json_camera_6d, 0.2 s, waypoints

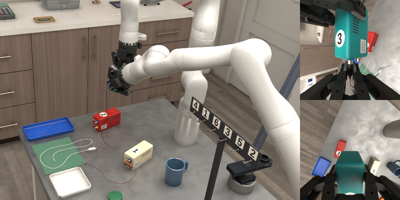R -99 -110 1575, -10 86 50, 87 32 -37, 49. L -146 -60 1480, -54 21 81, 52 84 13, 11. Camera 994, 10 -86 -51
{"right": {"position": [-0.099, -0.110, 1.575], "rotation": [0.475, -0.402, 0.783, 0.874, 0.318, -0.367], "gripper": 0.049}, "left": {"position": [-0.146, -0.060, 1.480], "rotation": [0.657, -0.496, 0.567, 0.523, 0.842, 0.132], "gripper": 0.011}}

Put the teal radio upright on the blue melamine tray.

{"right": {"position": [-0.101, -0.110, 1.573], "rotation": [0.474, -0.398, 0.785, 0.875, 0.317, -0.367], "gripper": 0.040}, "left": {"position": [-0.142, -0.063, 1.485], "rotation": [0.663, -0.495, 0.561, 0.523, 0.843, 0.125], "gripper": 0.000}}
